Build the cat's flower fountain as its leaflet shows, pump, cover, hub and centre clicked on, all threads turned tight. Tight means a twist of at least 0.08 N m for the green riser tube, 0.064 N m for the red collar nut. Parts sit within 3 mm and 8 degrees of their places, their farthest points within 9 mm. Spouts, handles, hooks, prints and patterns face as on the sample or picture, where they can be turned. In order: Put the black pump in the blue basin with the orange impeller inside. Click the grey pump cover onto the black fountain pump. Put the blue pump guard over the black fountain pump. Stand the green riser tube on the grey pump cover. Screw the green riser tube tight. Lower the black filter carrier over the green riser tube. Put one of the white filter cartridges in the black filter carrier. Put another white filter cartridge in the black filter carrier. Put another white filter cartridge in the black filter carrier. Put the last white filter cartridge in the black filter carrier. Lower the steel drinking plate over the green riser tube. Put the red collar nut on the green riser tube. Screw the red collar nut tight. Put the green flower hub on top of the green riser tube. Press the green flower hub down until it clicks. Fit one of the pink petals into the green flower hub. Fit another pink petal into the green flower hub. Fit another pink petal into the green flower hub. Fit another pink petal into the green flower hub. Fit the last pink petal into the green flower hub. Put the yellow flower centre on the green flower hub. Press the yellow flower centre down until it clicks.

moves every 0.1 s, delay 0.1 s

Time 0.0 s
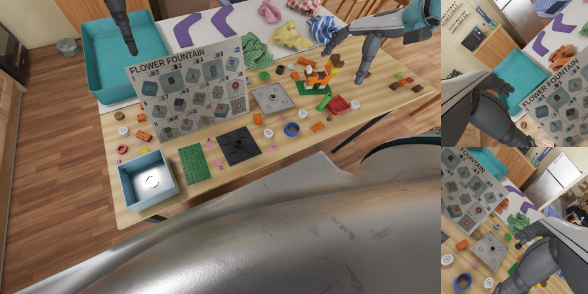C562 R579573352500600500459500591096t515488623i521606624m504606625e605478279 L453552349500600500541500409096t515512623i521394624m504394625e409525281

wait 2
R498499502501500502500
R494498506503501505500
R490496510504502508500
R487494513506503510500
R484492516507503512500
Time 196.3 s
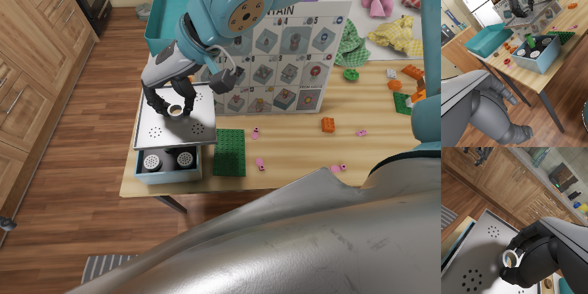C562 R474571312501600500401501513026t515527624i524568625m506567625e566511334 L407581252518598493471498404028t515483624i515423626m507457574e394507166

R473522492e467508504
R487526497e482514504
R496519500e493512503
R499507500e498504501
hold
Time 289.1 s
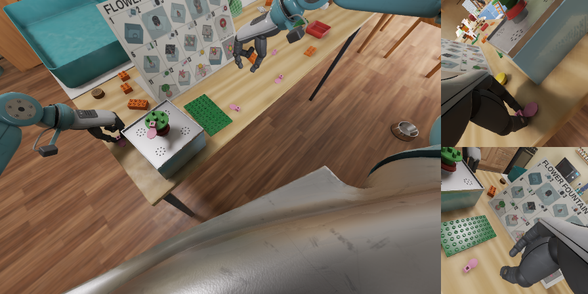C562 R521583363501600498410502544011t515528624i515565625m506543574e605528321 L420616325500600500422500438001t515466624i517443625m506457572e390572242

L500461500t501488497i501510497m500500497
L501453500t501489497m500500497
L505455499500498500500i502511497m500500497
L512461498500496500500
L524467496499493500500m500500497
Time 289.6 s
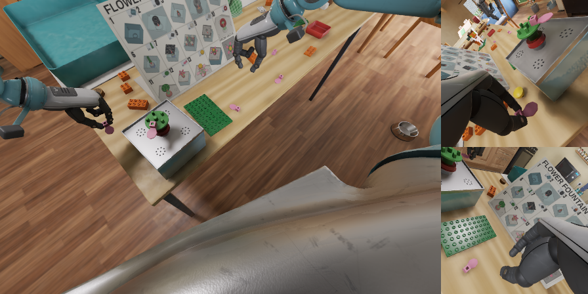C562 R520583363501600498410502544011t515528624i515565625m506543574e605528321 L423595325500600500424500435001t515465624i516442626m506456568e387565244

L535469494499490500500
Ri501500500 L542470493500488500500e501491510
L544470493500487499500m500500497
L545471492500487499500
Ri499500500 L545473492500487500500
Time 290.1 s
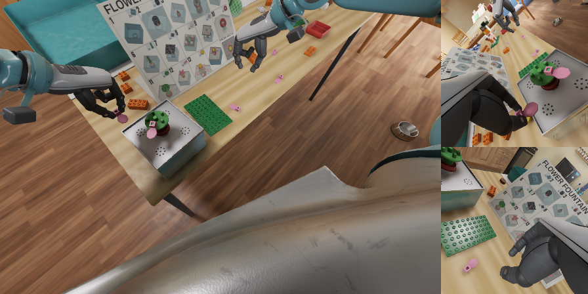C562 R521583363501600498410502544011t515528624i516565625m506543574e605528321 L444578321500600500439500421001t515465624i516442626m506456564e389560251

L545475492500487500500m500499499
L544479493500487499500
L539493494500488499500
L532508495499490499500
L520520497499494499500
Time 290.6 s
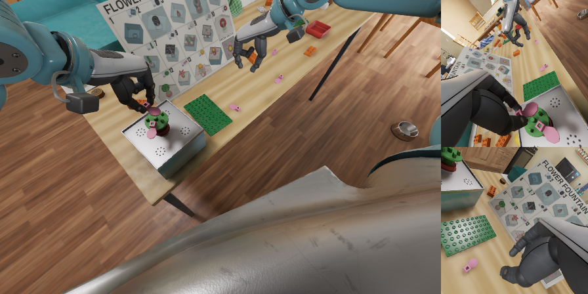C562 R520583363501600498410502544011t515528624i515565625m506543574e605528321 L465572318500600500457500410002t515465624i516442626m506455563e398558264

L509525498500497500500
L502518499
hold
hold
hold
L499501500501500499500
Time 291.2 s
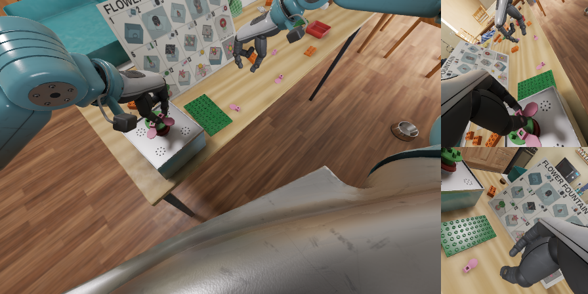C562 R520583363501600498410502544011t515528624i515565625m506543574e605528321 L467579317500600500460500408002t515465624i516442626m506455563e399562263

L499502500502499497500
L499503500502498497500
L499504500
L500505500
L500505500
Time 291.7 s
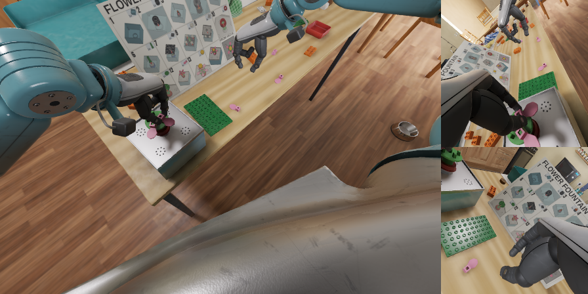C562 R521583363501600498410502544011t515528624i515565625m506543574e605528321 L467580317503600502462503408002t515465624i516442626m506455563e398564261

L500505500
L500505500
L500504500
hold
hold
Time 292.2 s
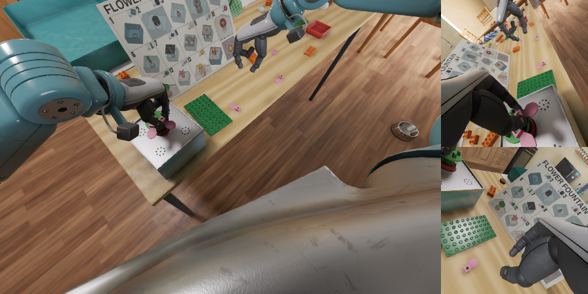C562 R521583363501600498410502544011t515528624i515565625m506543574e605528321 L467583317503600502462503408002t515465624i516443626m506455563e398566260

hold
R509505508500502500500 Lt501495498i501506498
R520511517500503500500 L500501500t500499500i500501500
R531516525501505501500 Lt500501500i500499500
R536519530501506501500 Lt500501500i500498500
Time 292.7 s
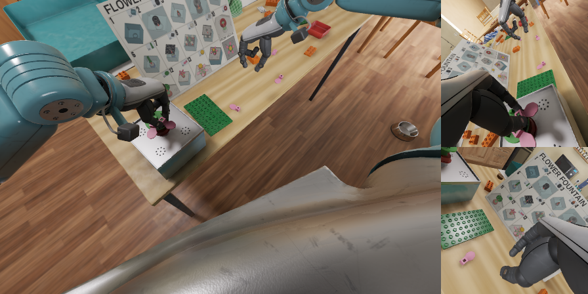C562 R528587369501600499412501548011t515528624i515565625m506543574e608530319 L467583317503600502462503408003t515467624i516442626m506455563e398566260

R539520532501506500500 L501499500t500502500i500498500
R539521533501506500500 L502498500t500503500i499497500
R540521533501506500500 L502494499t500506500i499493500m500502503
R540521533500506500500e497504503 L502489499t500504500i499495499m500503505
R538520532501506500500 L501482500t500502500m500501507
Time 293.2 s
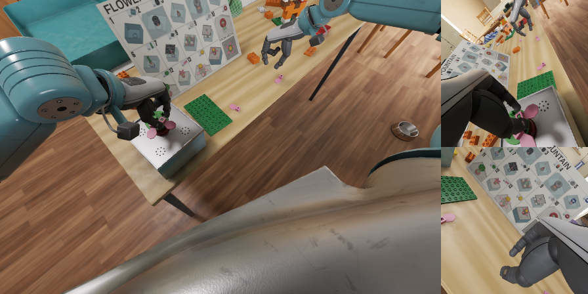C562 R549598386500600499418501557011t515528624i515565625m506543574e609534318 L468580317503600502462503408011t515472624i516435626m506457566e399564262

R535520530501506500500 L499476501m500500504
R525523520501504500500 L498473501m500500503
R514524512 L498475501m500500502
R506516505501501499500 L498485500m500500502
L499494500m500500502
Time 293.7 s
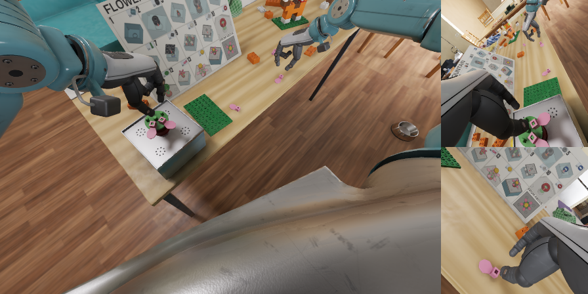C562 R560608396500600500422500562011t515528624i515565625m506543574e606538320 L467569317503600502462503408011t515472624i515434625m506458571e399558265

R500501500 Lm500500502
R500500500
Lm500499502
hold
L500501500
hold
L500501501
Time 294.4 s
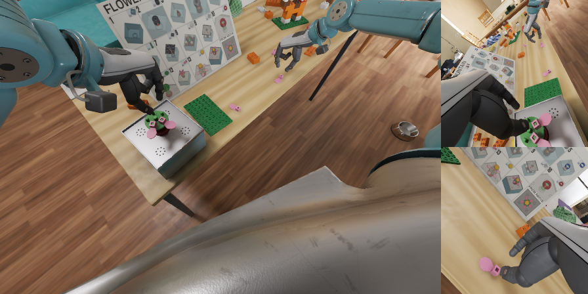C562 R560609396500600500422500562011t515528624i515565625m506543574e606538320 L467569317503600502462503408012t515472624i515434625m507457574e399558266

hold
hold
hold
R502508497
R504517495500501501500
R504522496
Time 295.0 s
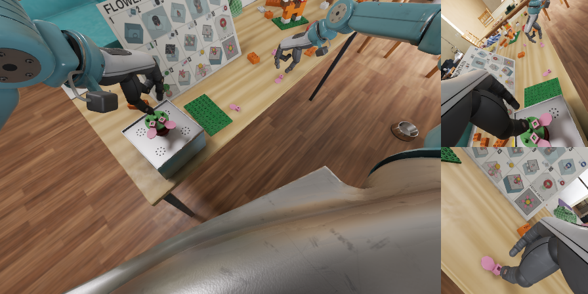C562 R561612395500600500422500563011t515528624i515565625m506543574e606539320 L467569317503600502462503408012t515472624i515434625m507457574e399558266

R502521499
R500513500
hold
R499500500
hold
L500500500
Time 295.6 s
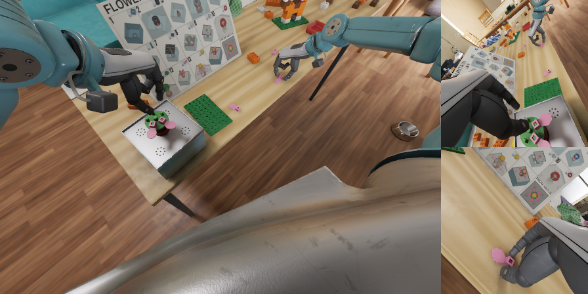C562 R561618395499600500422499563011t515528624i515565625m506543574e605542320 L467569317503600502462503408012t515472624i515434625m507457574e399558266

hold
R500500500t500504500i500495500
R500501500
Ri500494500
Rt500503501i501494500
Rt500503501i501494500
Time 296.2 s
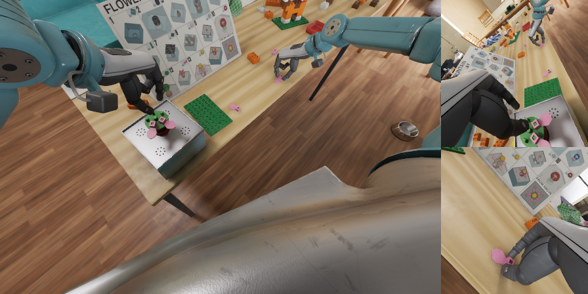C562 R561618395499600501422499563004t515532624i516560626m506543574e605542320 L467569317503600502462503408012t515472624i515434625m507457574e399558266

Rt500504500i501493499
Rt500502499i500496499
Rt501506498i501493498m500500499
R501495500t501510496i502490496m501500497
R501483500t501511497i502489496
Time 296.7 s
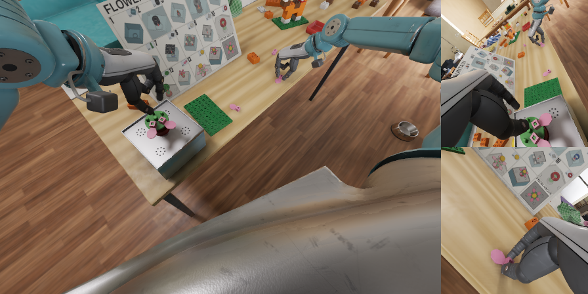C562 R561617395500600500422499563002t515533624i516557626m506543573e606542320 L467569317503600502462503408012t515472624i515434625m507457574e399558266

R498470500t501512497i502488496m500500497
R496463498m500500497e507483496
R488465493m500500497
R478473486m500500497
R468481480
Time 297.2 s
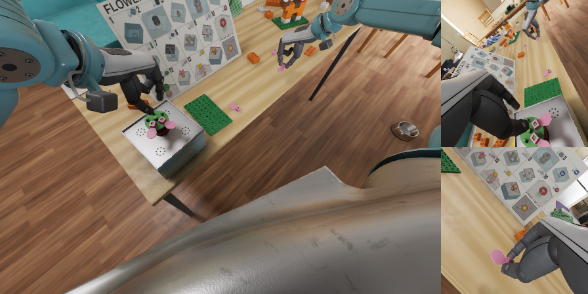C562 R556601392500600501422499563001t515534625i516557626m506543568e609535317 L467569317503600502462503408012t515472624i515434625m507457574e399558266

R461484476499500500500m500500497
R458484474
R457485473
R457485473m500500497
R457484474e491490508
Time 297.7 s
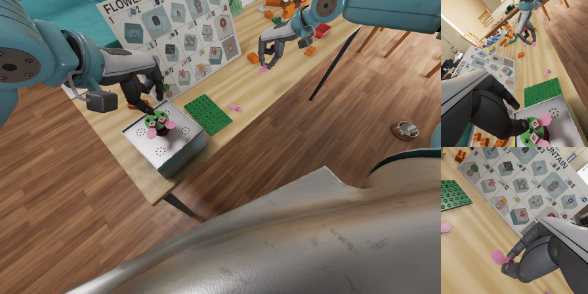C562 R535593378500600500422500563001t515534625i516557626m506544565e608532318 L467569317503600502462503408012t515472624i515434625m507457574e399558266

R457484474e488489510
R458484474m500501499e484489512
R458485473
R458485474
R462487477
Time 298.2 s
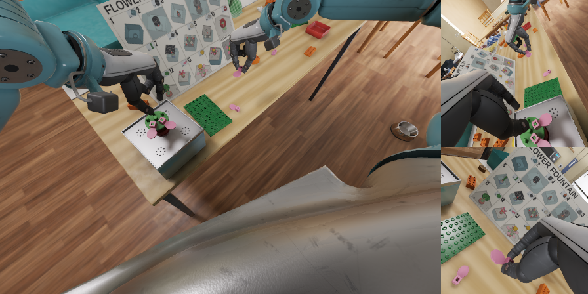C562 R512585365500600500422500563002t515534625i516557626m507544563e599527325 L467569317503600502462503408012t515472624i515434625m507457574e399558266

R469489481
R480492487
R491496494
hold
hold
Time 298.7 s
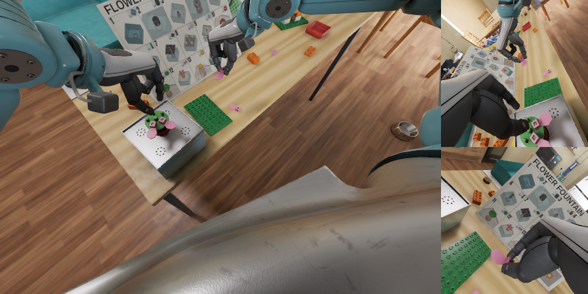C562 R503581359500600500422500563002t515534625i516557626m507545563e593525328 L467569317503600502462503408012t515472624i515434625m507457574e399558265

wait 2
B500502498
B501508492
B502518482
B503529472
B505539463
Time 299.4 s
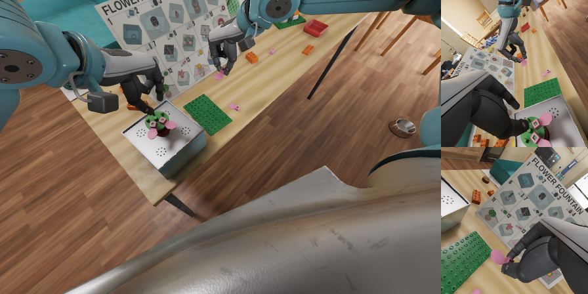C562 R503582359499600500422500563002t515534625i516557626m507545563e593525326 L467569317503600502462503408012t515472624i515434625m507457574e398558266

B506546455
B507553448
B508558443
B509563438
Rt502511496i501489496 B509566435
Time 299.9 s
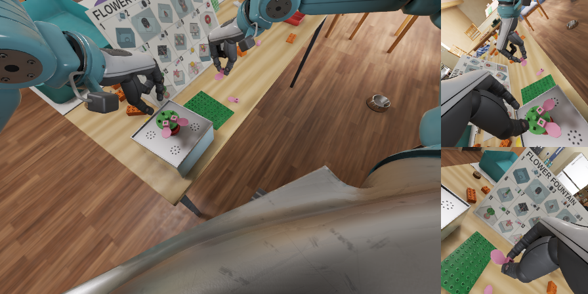C562 R503581359499600500422500563002t515534625i516557626m507545563e593525325 L467569317503600502462503408012t515472624i515434625m507457574e397558267

B510567434
B510567434
B510566435
B509563438
B508558443
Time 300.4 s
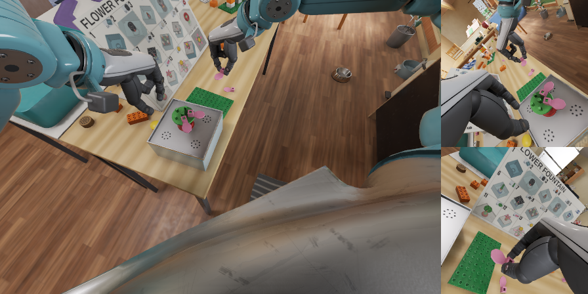C562 R503581359499600500422500563002t516534624i516557626m507545563e593525325 L467569317503600502462503408012t515472624i515434625m507457574e397558267

B507552448
B506546455
B504538463
B503529471
B502519480
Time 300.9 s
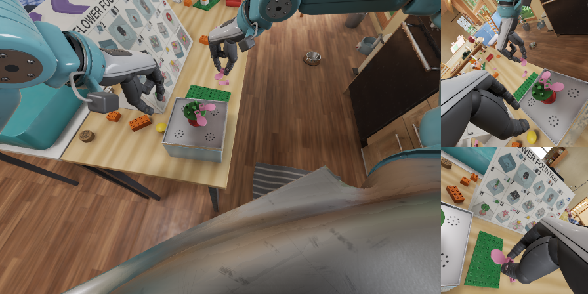C562 R503581359500600500422500563002t516534624i516557626m507545563e594525327 L467569317503600502462503408012t515472624i515434625m507457574e399558266

B501510490
B501505495
B502509491
B503519481
B506530470
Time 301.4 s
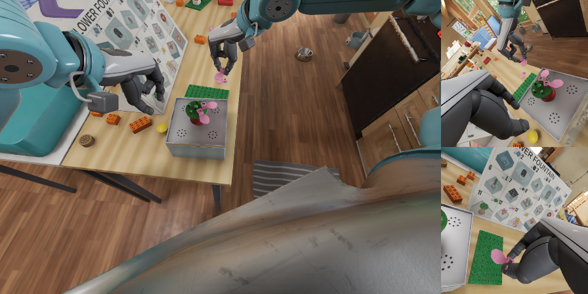C562 R503582359499600500422500563002t516534624i516557626m507545563e593525327 L467569317503600502462503408012t515472624i515434625m507457574e398558266

B508539461
B510546453
B512553447
B514558441
B515562436
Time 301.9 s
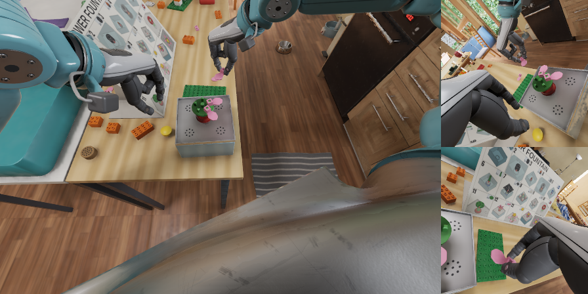C562 R503581359499600500422500563002t516534624i516557626m507545563e592525325 L467569317503600502462503408012t515472624i515434625m507457574e397558267

B515565433
B516567432
B516566432
B516564434
B515561437
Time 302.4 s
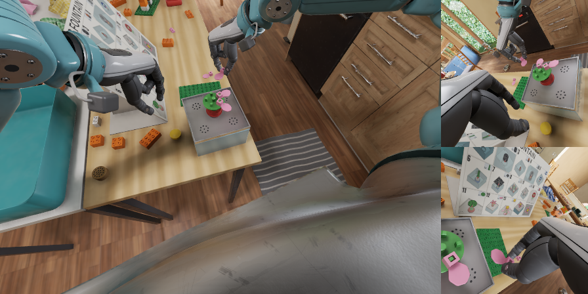C562 R503581359499600500422500563002t516534624i516557626m507545563e593525326 L467569317503600502462503408012t515472624i515434625m507457574e397558268

B514557441
B512552446
B510545454
B508537462
B506529471
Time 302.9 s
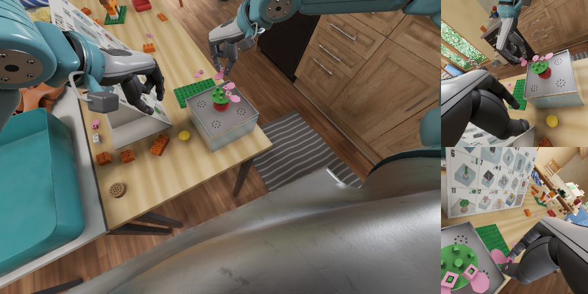C562 R503581359499600500422500563002t516534624i516557626m507545563e593525327 L467569317503600502462503408012t515472624i515434625m507457574e398558267

B504520480
B501510490
hold
hold
hold
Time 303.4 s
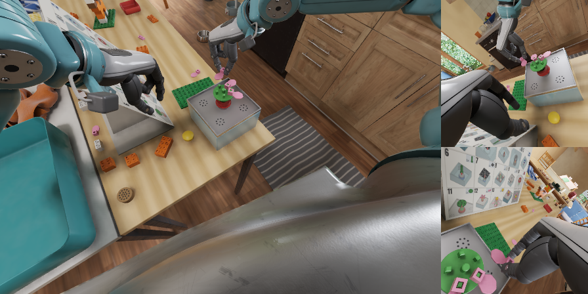C562 R503581359499600500422500563002t516534624i516557626m507545563e593525328 L467569317503600502462503408012t515472624i515434625m507457574e399558266

hold
hold
hold
R500487498500498500500
R500476496500496500500
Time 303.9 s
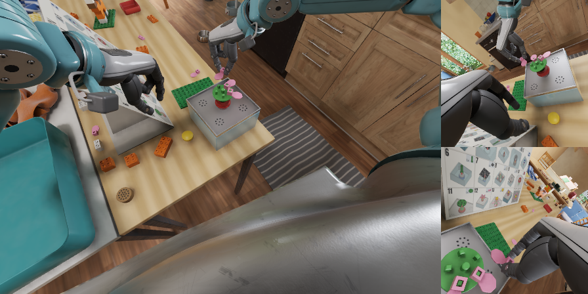C562 R503581359500600500422500563002t516534624i516557626m507545563e594525328 L467569317503600502462503408012t515472624i515434625m507457574e399558265

R500477491500492500500
R501487486500488500500
R500493481500483500500
R500494478500481500500
R500495478500480500500
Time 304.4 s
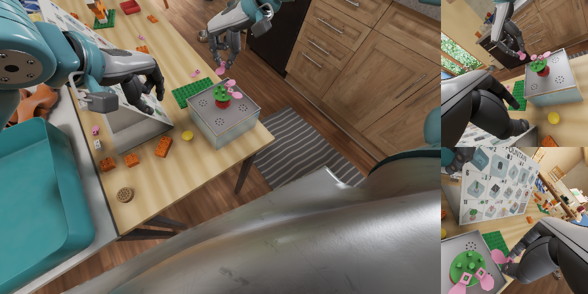C562 R503573352500600500411500545002t516534624i516557626m507545563e597523326 L467569317503600502462503408012t515472624i515434625m507457574e399558265

R501496478500480500500
R500496477500480500500
R500496478500480500500e501498499
R500501481499482500500
R501509484499486500500
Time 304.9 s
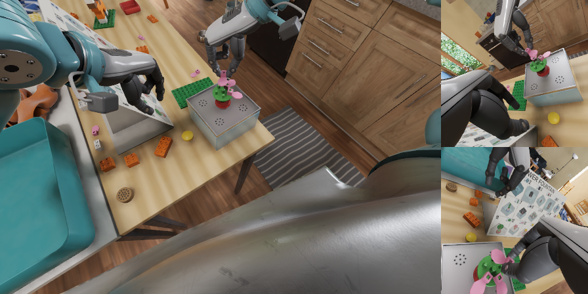C562 R503570340499600501401499510002t516534624i516557626m507545563e598523325 L467569317503600502462503408012t515472624i515434625m507457574e399558266

R501521490500491500500
R500527495500495500500
R500519498
R500507500
hold
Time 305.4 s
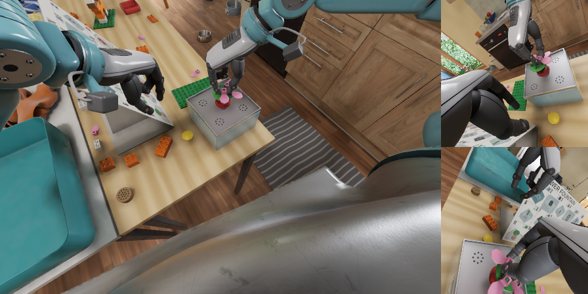C562 R504579336499600500400499498002t516534624i516557626m507545563e598527326 L467569317503600502462503408012t515472624i515434625m507457574e399558265

hold
R499501501501501499500
R497502502502503496500
R497503502502504496500
R498504501501502498500
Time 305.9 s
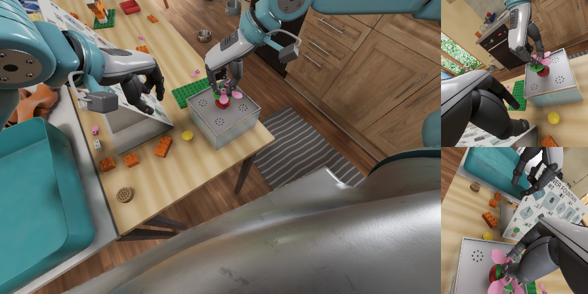C562 R503580337503600502400503502002t516534624i516557626m507545563e596526327 L467569317503600502462503408012t515472624i515434625m507457574e399558266

R500504501
R500505500
R500506500t500511497i502489496
R500500500
hold
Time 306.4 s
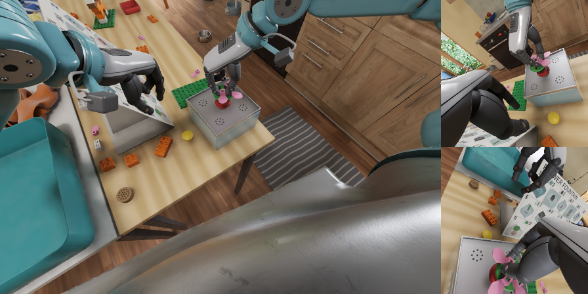C562 R503581337504600502400504502002t515533624i516556626m507545563e596527327 L467569317503600502462503408012t515472624i515434625m507457574e399558266

hold
hold
hold
hold
R500498500
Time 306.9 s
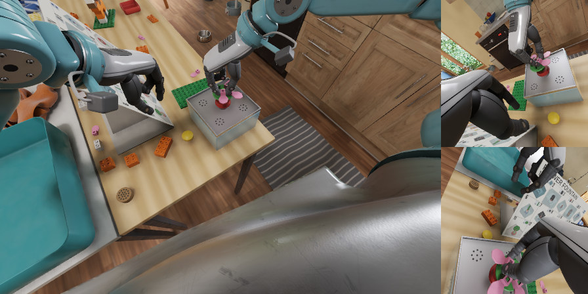C562 R503581337504600502400504502002t515533624i516556626m507545563e596527327 L467569317503600502462503408012t515472624i515434625m507457574e399558266

R501495500
hold
R500498500
hold
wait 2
Rt503511497
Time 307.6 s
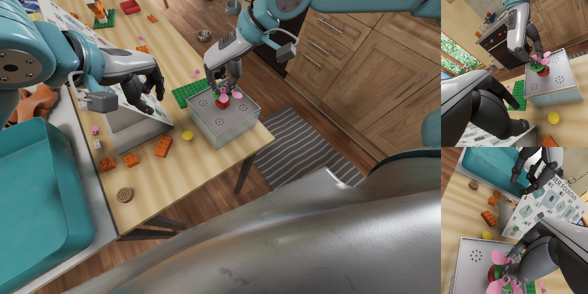C562 R503579337504600502400504502002t515533624i516556626m507545563e596526327 L467569317503600502462503408012t515472624i515434625m507457574e399558266

R500501500500502499500
R499501500501505499500
R499501499502506499500
R499501499502505499500
R499502499501503499500
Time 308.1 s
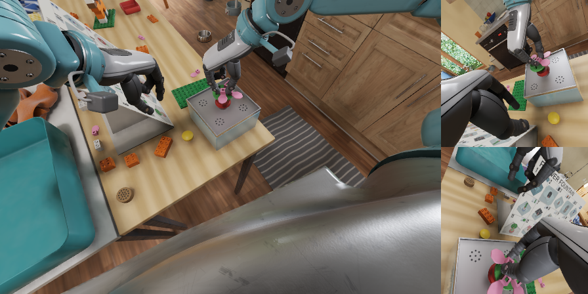C562 R503580337505600504401505509002t516533624i516556626m507545563e595526327 L467569317503600502462503408012t515472624i515434625m507457574e399558266

R498503500
R500503500
R502501499
R502501500
R499501502
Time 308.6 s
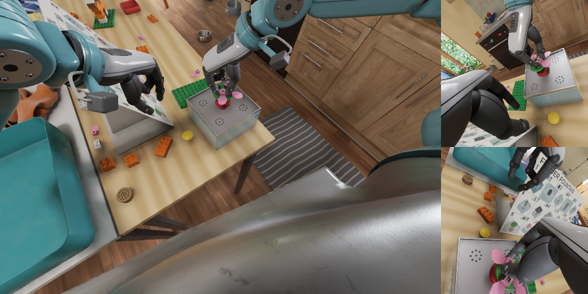C562 R503581337506600504401505510002t516533624i516556626m507545563e595526327 L467569317503600502462503408012t515472624i515434625m507457574e399558266

R499501501
R500500498t500512497
R501501499
R501501502
R500501502
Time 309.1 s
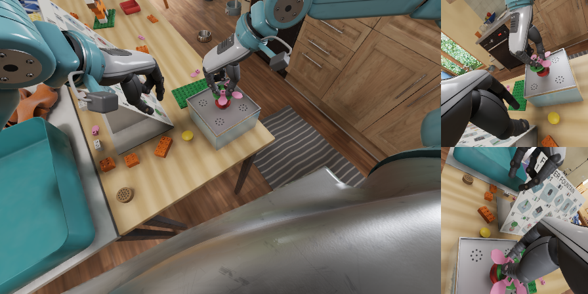C562 R503581337506600504401505510002t515533625i516556626m507545563e595526327 L467569317503600502462503408012t515472624i515434625m507457574e399558266

R499501500
R499502499
R500503500
R500504500
R500504500
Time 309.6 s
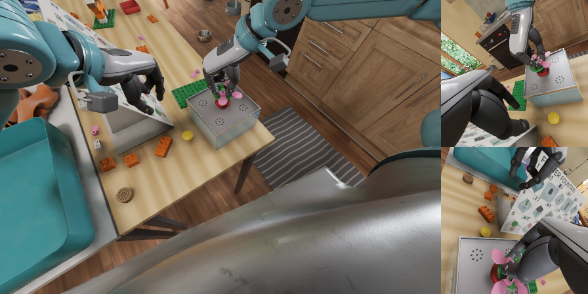C562 R503582337506600504401505510002t515533625i516556626m507545563e595526327 L467569317503600502462503408012t515472624i515434625m507457574e399558266

hold
hold
hold
R500501501t501506498i501495498 L491490502500503500500
Rt501500500i500499500 L481479504501507501500
R499501500t500499500i500501500 L471469505501510501500
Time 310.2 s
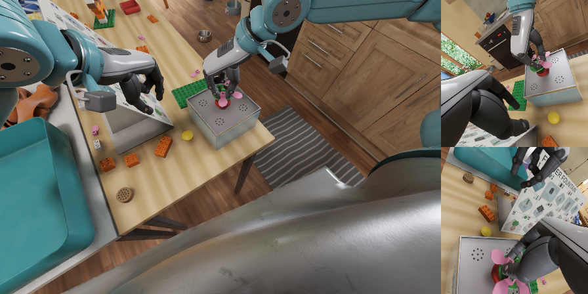C562 R503583337506600504401505510003t515533625i516556626m507545563e595527327 L465566318503600502459503409012t515472624i515434625m507457574e397555265

Rt500499500i500502500 L466465506501511501500
R500500499t500498500i500503500 L464463507501512501500
R500498498t500498500i500503500 L464465507501512501500
R500494498t500495500i499509500m500500503 L461476507501514502500
R500489498t500497500i499507500m500499504 L456487508501516502500
